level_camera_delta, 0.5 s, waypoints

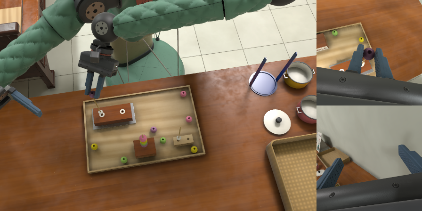R -297 560 190, 83 7 -56, -55 -14 -83, 110. L -219 838 416, -28 65 -71, -93 0 37, 23. Camera 1048, -1 91 40, 100 1 0

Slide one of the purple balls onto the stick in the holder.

R500500501500500500500 L499565494500500500497
